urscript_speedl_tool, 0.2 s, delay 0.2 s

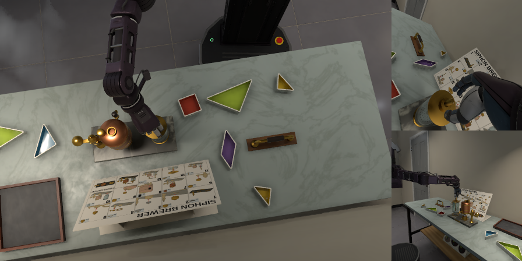R -129 1043 207, 0 100 0, 62 0 -79, 39, tips 12 13 104, 20 65 106, 5 65 106, -9 34 55, -18 32 50. Base. Camera 1266, 0 98 18, 100 0 0

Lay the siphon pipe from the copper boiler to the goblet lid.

speedl(in_tool([0.134, 0.115, 0.017, 0.01, 0.01, 0.22]), a=5)
rq_move(170)
set_thumb([0.003, 0.003, -0.002])
set_index([0.000, -0.007, -0.003])
set_middle([0.000, -0.008, 0.000])
set_ring([0.000, 0.000, 0.000])
set_little([0.000, 0.000, 0.000])
set_base([0.000, 0.000, 0.00])
